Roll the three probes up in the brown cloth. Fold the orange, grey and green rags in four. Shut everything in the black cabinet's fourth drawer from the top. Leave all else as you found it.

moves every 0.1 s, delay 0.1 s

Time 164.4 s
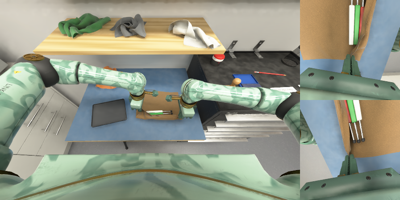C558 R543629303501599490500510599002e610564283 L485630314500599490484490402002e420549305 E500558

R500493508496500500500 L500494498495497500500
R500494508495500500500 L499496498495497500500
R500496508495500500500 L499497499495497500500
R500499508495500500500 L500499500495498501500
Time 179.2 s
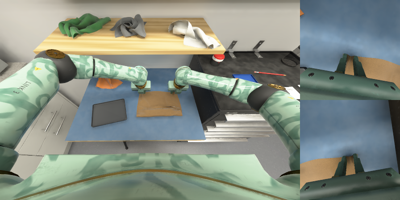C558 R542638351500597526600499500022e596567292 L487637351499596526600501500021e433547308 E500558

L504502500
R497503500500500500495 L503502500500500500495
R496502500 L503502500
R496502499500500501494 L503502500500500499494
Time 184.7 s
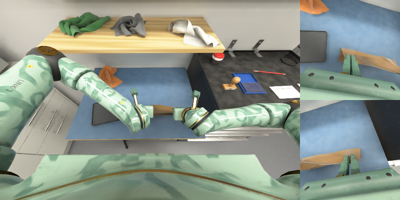C558 R539616309500579561600500501007e611569278 L489616311500580559600500500002e429545308 E500558

R500499514 L500499514 B486500500
R500499514 L500499514 B486500500
R500500513 L500499513 B486500500
R500500512e498494504 L500500512 B487500500
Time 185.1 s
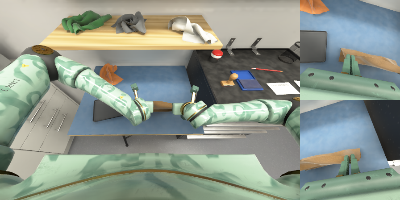C558 R539616315500579561600500501007e611567279 L489616317500580559600500500002e427544308 E500558

R499499509e498495504 L500500509 B490500500
R499499507e499497503 L500500507 B492500500
R500500505 L500500505 B495500500
hold
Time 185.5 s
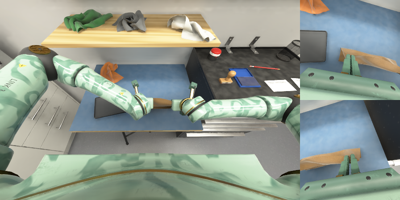C558 R539617320500579561600500501007e611566281 L489616322500580559600500499002e426544307 E500558

hold
hold
hold
hold
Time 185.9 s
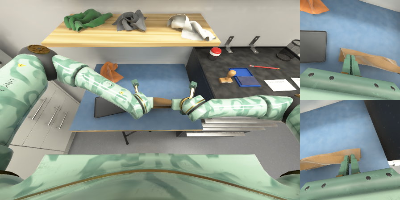C558 R539616320499579561600500501007e611565281 L489616322500580559600500499002e425544307 E500558

R500500497 L500501497
R500502495 L500502494
R501503493499500500500 L499503490
R501504491498500500500 L499505488
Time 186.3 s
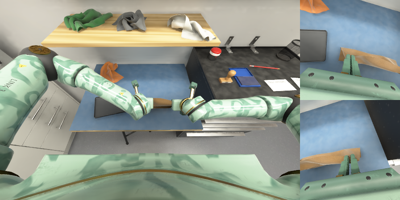C558 R539617319499579561600500501007e611566280 L490617321500580559600500500002e426545307 E500558

R500505490 L500506488499500500500
R500506490499501500500 L500507488
R501507490 L500507488
R500508489 L500508489500499500500e501513498
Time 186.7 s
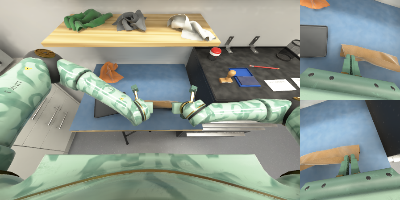C558 R540619315500580559600500500007e611567279 L489619316500581559600500500002e427547307 E500558

R500508490 L500509490e499518496
R500509490 L500510490e498519495
R500510490 L500510490e498518495
R500511491 L500510491e498518494
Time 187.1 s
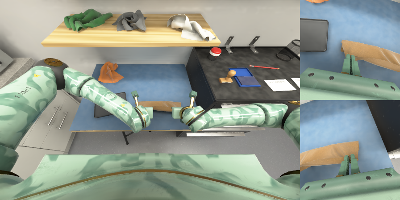C558 R540623311500581559600500500007e611570277 L489623312500581559600500500002e427554305 E500558

R500511491 L500510491e498518494
R500511491 L500510492e498518493
R500511492 L500511492e498518493
R500511493 L500511492e497517492
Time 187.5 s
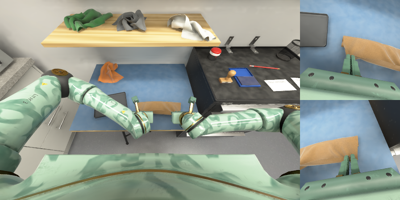C558 R540628307500581559600500500007e611573275 L489627308500581559600500500002e426561303 E500558

R500509494 L500509494e497515492
R500506496 L500507496e497512494
R500503498 Le497507496
R500501499
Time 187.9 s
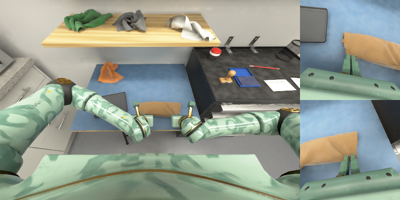C558 R540632305500581559600500500007e611575274 L489632306500581559600500500002e425568300 E500558

hold
hold
R500501499499500500500 L500501499
R500502499 L499502499499500500500e496507496
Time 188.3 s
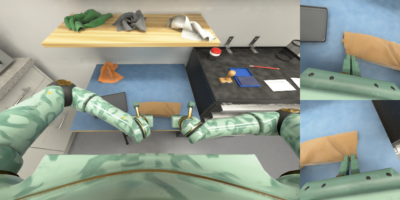C558 R540632305500581559600500500007e611575274 L489632306500581559600500500002e425569299 E500558

R500502499499500499500 L499503498e493510494
R500503499498500499500 L499504498499501500500e494509494
R500504498498500500500 L499504498499500500500e496505496
R501504498498500500500 L499505498498500500500
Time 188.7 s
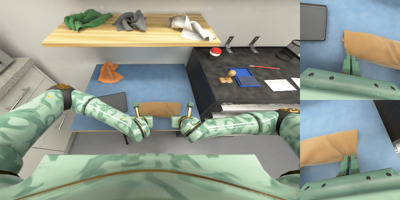C558 R540633305501582557600499500007e610575274 L489634305500582557600500500002e423572297 E500558

R501503498 L499504498
R500502499499500500500
hold
R500500500 L500500500
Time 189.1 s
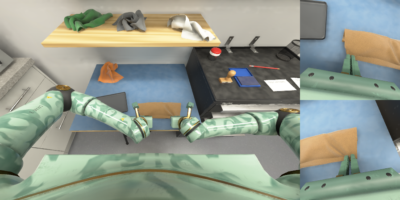C558 R540635304500583556600500500007e610575274 L489635305500583556600500500002e423572297 E500558

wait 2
R501499498500500500520 L500498498499500500525
R502497497499500500526 L500497497497500500531
R502493495496500500500 L499492496495500500500
R501489495493499500504 L498489495493500500505
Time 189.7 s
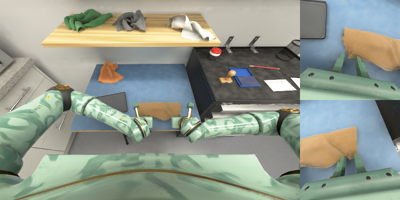C558 R540635304500583555600500500034e611575274 L489635304500584555600500500033e422572297 E500558

R501488496492498499500 L498488495492502501500
R502489497493496498504 L499489496492504502504
R502490498493493497500 L499490498493507503500
R501490499493490497504e503484509 L498491500493510503504
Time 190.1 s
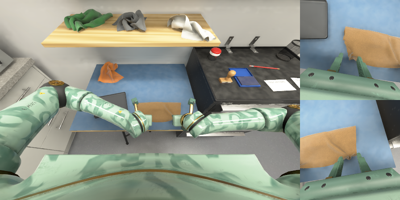C558 R541630302500589546600499503042e613571275 L488630302500589545600501497042e420568299 E500558

R501491500493489496500 L498491501493511503500
R501492502493489496504 L498492501493511504504
R502492504493489496500 L498492503493511504500
R502493504493489496504 L498492504493511504504
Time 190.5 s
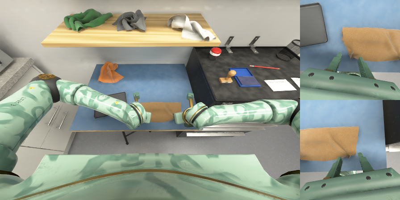C558 R541626302498593537598495519050e614564279 L487626303502593536598505481050e418562300 E500558

R502493505493489496500 L497493505493511504500
R502494506493489496504 L496494506493511504504
R503494508493488496500 L496495508493512504500
R502495509493489496500 L497496509493511503500
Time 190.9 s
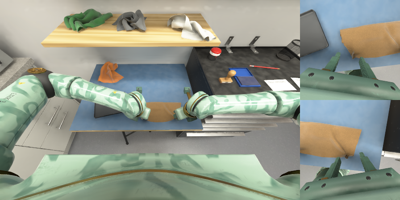C558 R542623304498596527593492536058e614559281 L486623305501597526593508464058e415557301 E500558

R502497508494491497500 L498497508495509503500
R501498506496494498500 L498498506496506502500
R501499503498497499500 L499498503498503501500
R500499501500499499503
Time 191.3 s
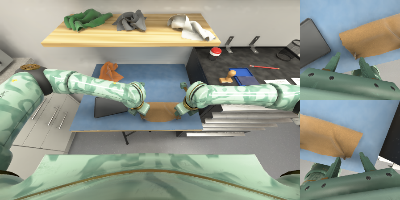C558 R543622307499598518587492549058e613556284 L485622308500598517587508451058e414555302 E500558

hold
R500499500500500500500
hold
hold
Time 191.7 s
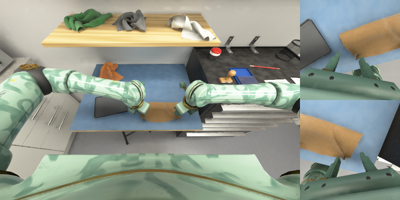C558 R543622308500598517586491550061e613556284 L485622308500599517587508451058e414555302 E500558

hold
R501501501500497500500 L499500501499503501503
R501502503499493499503 L499501503499507501504
R501502505498489499500 L500502505499511501500
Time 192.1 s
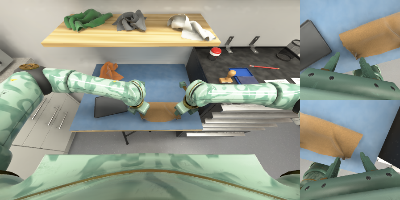C558 R543622308499599517585491552061e613556284 L485622309500599516585509448062e414555302 E500558

R500501507498486499500 L499502506498514501500
R501502508498485499500 L499502507498515501500
R501502507498485498503 L499502507498516501504
R501502507498485498500 L500502507498516501500
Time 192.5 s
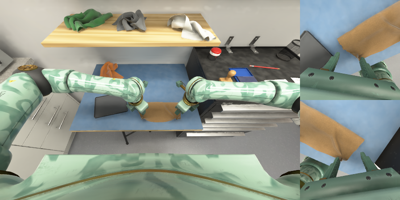C558 R544623311498599514572492569067e613556284 L484623312501599513573508432066e413555301 E500558

R501502507498484499500 L500502507498516501500
R501502507498484499500 L499502508498515502500
R501502508498485498503 L499502508498515502503
R501502508498485498500 L499502507498516501500
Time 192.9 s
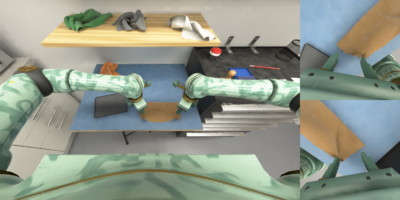C558 R544624315498599510554493584070e612556285 L484624315502600510555507417069e413556301 E500558

R501502508498485499500 L499502507498516501500
R501502507498485499500 L499502507498515501500
R501502507498485499504 L499502507498515501504
R501502507498484498500 L499502507498515501500
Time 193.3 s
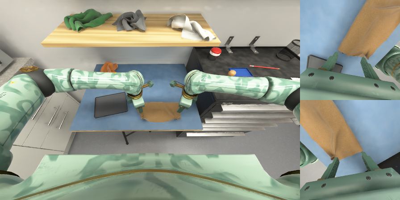C558 R545625318498600506534495594074e611556286 L484625318502600506534505406073e413556301 E500558

R501502507498484498500 L499502507498516502500
R502502508498485499500 L499502507498516502500
R502502507498486499500 L499502507498515501503
R501501506498488499500 L499502506498512501500
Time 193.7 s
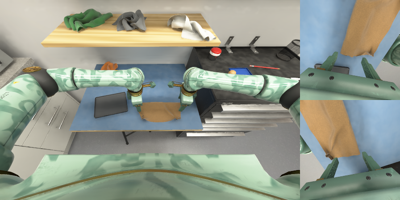C558 R546626321499600502511498599074e609556288 L483626321501600502510502401076e415557301 E500558

R500500504499491499503 L499501504499508501500
R501500502500495499500 L499500502500504500500
L500500500500502500500
R500500500500500500500
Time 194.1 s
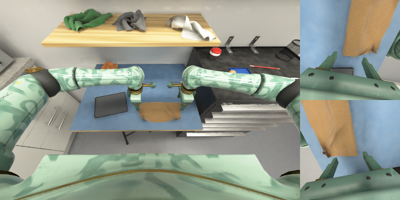C558 R546627323500600500500500600077e607556289 L483627323500600500500500400076e416557302 E500558

hold
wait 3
R500499499
hold
R500499499
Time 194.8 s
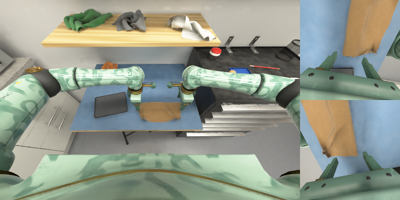C558 R546627323500600500500500600077e607556289 L483627323500600500500500400076e416558302 E500558

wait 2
R500501500500500500497 L500501500500500500497
R499503501500500500492 L501503500500500500493
R499506501 L501505500
R499507501500500500496 L501506500500499500495
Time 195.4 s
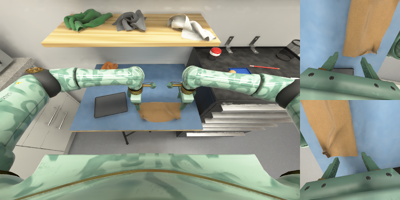C558 R546627323500600500500500600069e607557289 L483627323500600500500500400069e416558302 E500558

R499508501 L502507500
R499508501 L502508500
R499508500 L501508500
R499507499 L500507499
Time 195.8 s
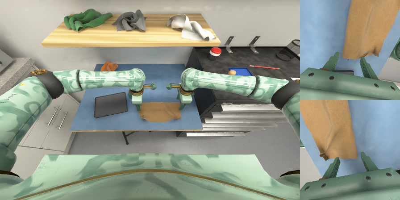C558 R545631324500600500500500600065e606559289 L484631323500600500500500400064e417560301 E500558

R500508499 L500507499
R501508500500500500497 L500508499500500500497
R500508500 L500508500
R500507500 L500508500
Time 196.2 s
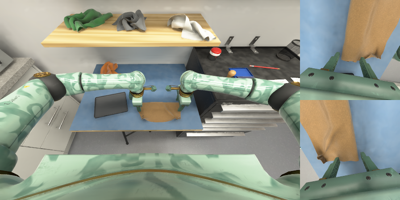C558 R545634324500600500500500600061e605561289 L484634323500600500500500400061e418562301 E500558

R500506499 L500506500
R500504499 L500504499
L500502499
hold
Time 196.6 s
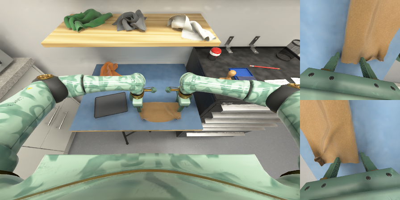C558 R545637324500600500500500600062e605562288 L484637323500600500500500400061e418564300 E500558

R500500500 L500500500
hold
R500500500500500500492 L500499500500500500493
hold
hold
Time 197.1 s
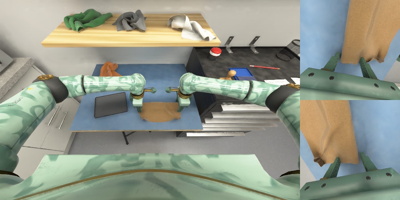C558 R545637324500600500500500600055e605562288 L484637323500600500500500400058e419564300 E500558

hold
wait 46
R500499499500500500492 L500500499500500500491
hold
hold
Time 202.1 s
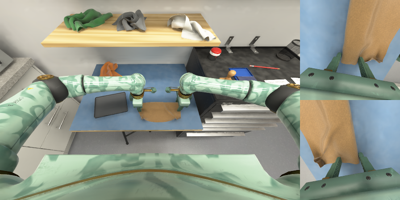C558 R545637324500600500500500600050e605562288 L484637323500600500500500400045e419564300 E500558

hold
R500500500500500500492 L500500500500500500492
hold
hold
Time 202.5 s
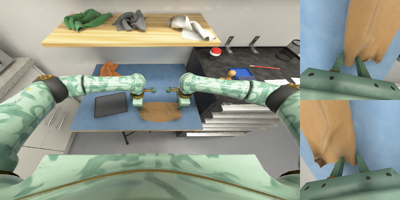C558 R545637324500600500500500600038e605562288 L484637323500600500500500400037e419564300 E500558

hold
R499499499500500500492 L500499500500500500492
hold
R500500500
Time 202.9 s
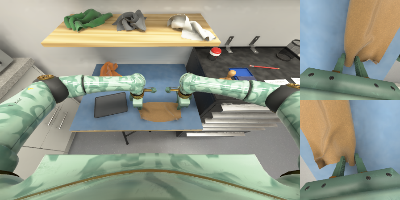C558 R545637324500600500500500600030e605562288 L484637323500600500500500400029e419564300 E500558

hold
hold
R500499499500500500492 L500500499500500500492
hold
hold
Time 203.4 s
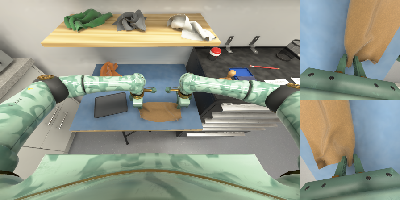C558 R545637324500600500500500600022e605562288 L484637323500600500500500400021e419564300 E500558

R500500500
R500500500500500500492 L500499500501500500492
hold
L500499500500500500500
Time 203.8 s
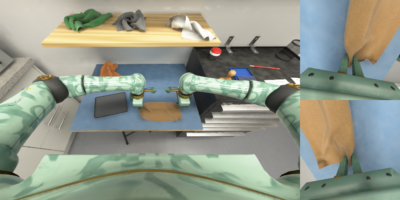C558 R545637324500600500500500600014e605562288 L484637323500600500500500400013e419564300 E500558

hold
hold
hold
R500500500500500500493 L500500499500500500493
R500500500500500500493 L500500499500500500493
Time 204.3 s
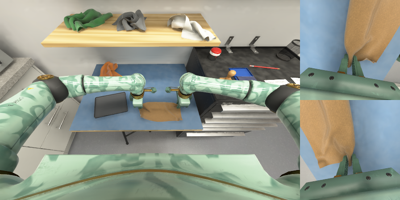C558 R545637324500600500500500600014e605562288 L484637323500600500500500400013e419564300 E500558

L500500500500500500493
R500500499
hold
hold
hold
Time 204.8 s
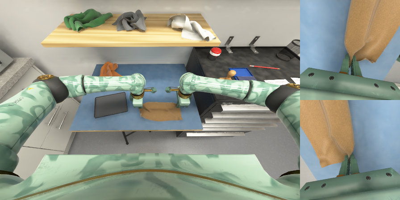C558 R545637324500600500500500600006e605562288 L484637323500600500500500400007e419564300 E500558

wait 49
R500498500 L499498499
R500496500 L499496499
R500493499 L500493500
R500492499 L500491500
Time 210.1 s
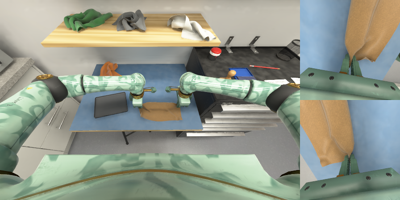C558 R545636324500600500500500600005e605562288 L484636323500600500500500400007e418563300 E500558

R500491499 L500490499
R500491499 L500491499
R500490500501500500500 L500491500
R501490500502499500500 L500491500501500500500
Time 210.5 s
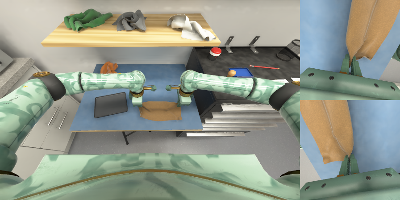C558 R545633323500600500500500600005e606560289 L484633323500600500500500400007e418561301 E500558

R501491499 L500491500502500500500
R500491499502500500500 L500491500502500500500
R499491500 L500491500502501500500
R499491500502500500500 L500491499502500500500
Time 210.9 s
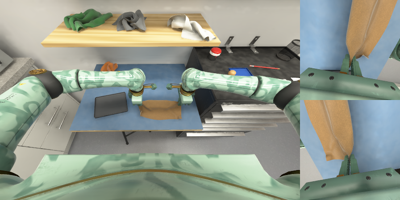C558 R545629323500600503500497600005e607558288 L484629324500600503500503400007e417559301 E500558

R500491499503500500500 L499491499503500500500
R501491499503500500500 L500490499503500500500
R501491499502500500500 L500491499502500500500
R500491499502500500500 L500491499502500500500
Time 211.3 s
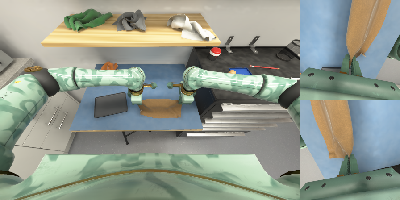C558 R545625323500600506500494600005e608556288 L484625323500600507500507400007e416557302 E500558

R499491499502500500500 L500491499502500500500
R499490499503500499500 L500490499502500500500
R500490499 L500491499502500500500
R501491499502500500500 L500491498503500500500
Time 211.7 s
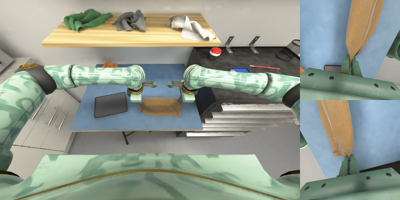C558 R545621323500599510500490599005e609555288 L484621323500600510500510400007e415555302 E500558

R500491499502500500500 L500491498
R500491498503500500500 L500491499502500500500
R500493498 L500492499502500500500
R500495499501500500500 L500494499
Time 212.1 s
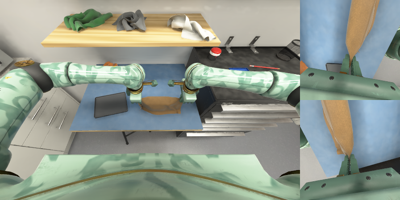C558 R545618323500599513499487599005e610553288 L484618323500599513500513401007e414552303 E500558

L500497499
hold
hold
R500499499
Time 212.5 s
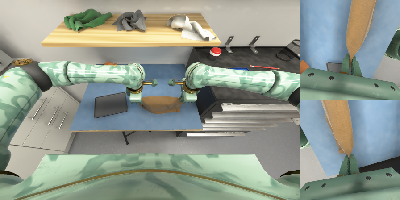C558 R545617323500599514500486599005e611552287 L484617322500599513500513401007e414552303 E500558

L500499499501500500500
hold
hold
hold
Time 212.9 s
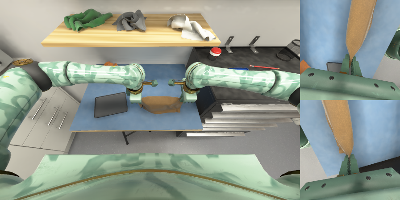C558 R545617322500599514499486599005e611552287 L484617322500599514500514401007e414552303 E500558

hold
R500498502502500500500 L500498502502500500500
R500497505505500500500 L500497505504500500500
R500496508507500500500 L500496508506500500500
R500495510508501500500 L500495511508500500500
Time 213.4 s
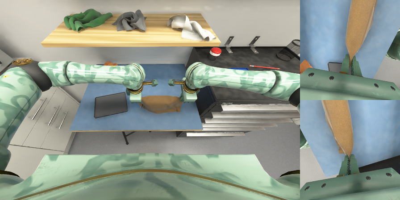C558 R545616324500599517499483599005e611552287 L484616323500599517500517401007e414551303 E500558

R500494512509501500500 L500494512509500500500
R499494513509500501500 L500494513509500500500
R499494514509500501500 L500494513509500500500
R500494514510500500500 L500495514510500500500
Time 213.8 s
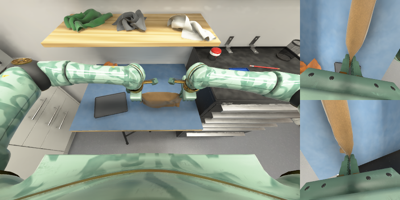C558 R545614329500596529500471596005e611553287 L484614329500596529500529404007e414551303 E500558

R500495515510500500500 L500495515510500500500
R500496515509500500500 L499496515509500500500
R500497516509500500500 L500497516509500500500
R500498516509500500500 L500498517509499500500
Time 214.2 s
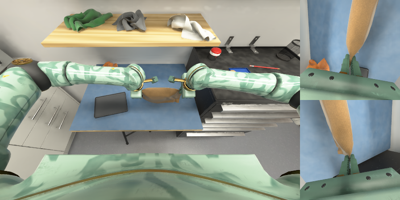C558 R545612335500591542500458591005e611554286 L484612335500591542500542409006e414551303 E500558

R500498517508500500500 L500498517508500500500
R500498518507500500500 L499498517507500500500
R499498519507500500500 L499499519507500500500
R499499520507500500500 L500499520507500500500
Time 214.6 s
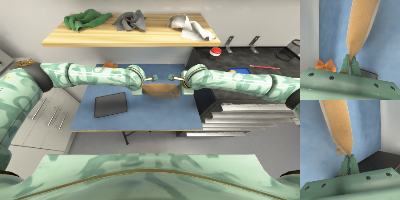C558 R545612343500586552500448586005e611555286 L484612343500586552500552414006e414552303 E500558

R500499521507500500500 L500499521507500500500
R501499522507500500500 L500498522507500500500
R500498522507500500500e496500504 L500498522507500500500
R499498522507500501500 L500498523507500500500
